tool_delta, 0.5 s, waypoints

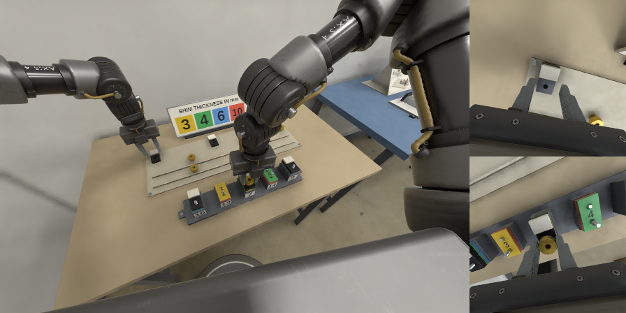R 44 415 251, -1 100 0, 97 1 24, 29. L -328 462 413, 0 100 0, 90 0 43, 42. Base. Head -10 50. Camera 1364, 0 77 64, 100 0 0

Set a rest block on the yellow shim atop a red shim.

R499500499500501612471 L500500500 B500500500 E499500
